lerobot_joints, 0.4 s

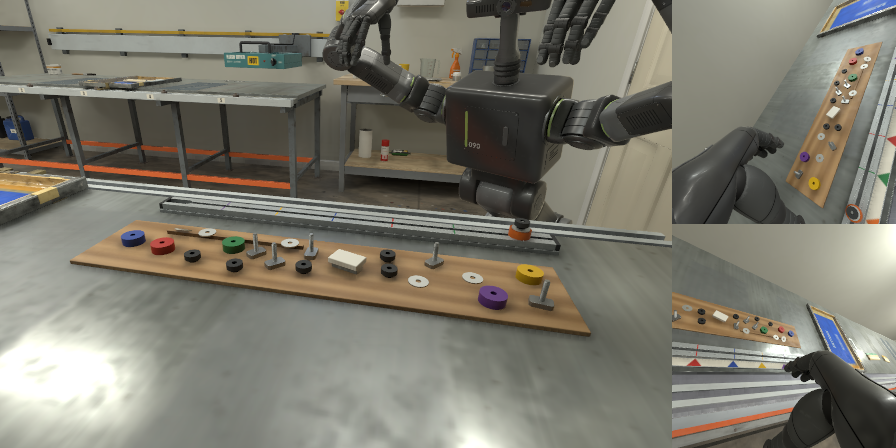R joints 139 37 -67 101 -90 110 -117, 475 -150 306, 1 0 -100, 100 0 1, 96, tips 15 -12 123, 21 106 124, 4 106 125, -13 107 122, -28 104 102. L joints 133 46 -56 93 83 -115 43, 499 259 327, 1 0 -100, -100 0 -1, 96, tips 15 12 123, 21 -106 124, 4 -106 125, -13 -107 122, -28 -104 102. Torso joints 113. Base. Camera 1182 484 337, -63 -65 -42, -73 69 2
{"right_j1.pos": 139.0, "right_j2.pos": 37.4, "right_j3.pos": -67.0, "right_j4.pos": 100.9, "right_j5.pos": -90.2, "right_j6.pos": 110.4, "right_j7.pos": -117.4, "right_grip.pos": 100, "right_thumb_x.pos": 14.9, "right_thumb_y.pos": -12.0, "right_thumb_z.pos": 123.1, "right_index_x.pos": 21.1, "right_index_y.pos": 105.6, "right_index_z.pos": 124.2, "right_middle_x.pos": 3.9, "right_middle_y.pos": 106.3, "right_middle_z.pos": 125.3, "right_ring_x.pos": -12.5, "right_ring_y.pos": 106.7, "right_ring_z.pos": 121.6, "right_little_x.pos": -28.1, "right_little_y.pos": 104.4, "right_little_z.pos": 102.2, "left_j1.pos": 132.5, "left_j2.pos": 46.0, "left_j3.pos": -56.3, "left_j4.pos": 93.3, "left_j5.pos": 82.8, "left_j6.pos": -115.5, "left_j7.pos": 43.5, "left_grip.pos": 100, "left_thumb_x.pos": 15.1, "left_thumb_y.pos": 12.0, "left_thumb_z.pos": 123.1, "left_index_x.pos": 21.1, "left_index_y.pos": -105.7, "left_index_z.pos": 124.2, "left_middle_x.pos": 4.0, "left_middle_y.pos": -106.2, "left_middle_z.pos": 125.3, "left_ring_x.pos": -12.5, "left_ring_y.pos": -106.9, "left_ring_z.pos": 121.5, "left_little_x.pos": -28.1, "left_little_y.pos": -104.4, "left_little_z.pos": 102.2, "t1.pos": 113.2, "forward.pos": 0.0, "left.pos": 0.0, "turn_left.pos": 0.0}

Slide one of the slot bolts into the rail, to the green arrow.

{"right_j1.pos": 131.8, "right_j2.pos": 36.6, "right_j3.pos": -64.2, "right_j4.pos": 100.7, "right_j5.pos": -94.0, "right_j6.pos": 111.1, "right_j7.pos": -118.3, "right_grip.pos": 100, "right_thumb_x.pos": 14.9, "right_thumb_y.pos": -12.0, "right_thumb_z.pos": 123.1, "right_index_x.pos": 21.1, "right_index_y.pos": 105.6, "right_index_z.pos": 124.3, "right_middle_x.pos": 3.9, "right_middle_y.pos": 106.3, "right_middle_z.pos": 125.3, "right_ring_x.pos": -12.6, "right_ring_y.pos": 106.7, "right_ring_z.pos": 121.6, "right_little_x.pos": -28.2, "right_little_y.pos": 104.3, "right_little_z.pos": 102.2, "left_j1.pos": 125.8, "left_j2.pos": 45.1, "left_j3.pos": -53.8, "left_j4.pos": 93.1, "left_j5.pos": 79.6, "left_j6.pos": -115.2, "left_j7.pos": 42.4, "left_grip.pos": 100, "left_thumb_x.pos": 15.1, "left_thumb_y.pos": 12.0, "left_thumb_z.pos": 123.1, "left_index_x.pos": 21.1, "left_index_y.pos": -105.7, "left_index_z.pos": 124.2, "left_middle_x.pos": 4.0, "left_middle_y.pos": -106.2, "left_middle_z.pos": 125.3, "left_ring_x.pos": -12.5, "left_ring_y.pos": -106.9, "left_ring_z.pos": 121.5, "left_little_x.pos": -28.1, "left_little_y.pos": -104.4, "left_little_z.pos": 102.2, "t1.pos": 131.9, "forward.pos": 0.1, "left.pos": 0.0, "turn_left.pos": 0.0}
